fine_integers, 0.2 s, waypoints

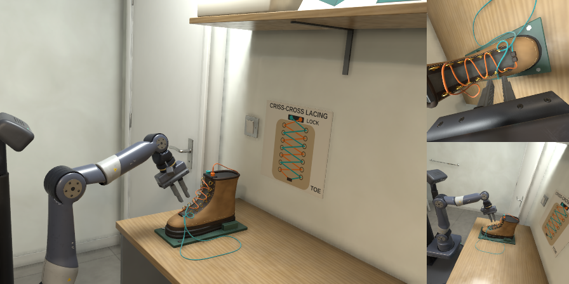R 515 30 131, 44 -17 -88, -89 1 -45, 20. Base. Camera -205 -1167 642, 56 80 -21, 83 -56 6
51462,3007,13065,-19680,20676,-6490,1959,0,0,0

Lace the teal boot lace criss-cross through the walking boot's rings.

51891,3410,12194,-19502,21721,-8141,1459,-2,-3,-2
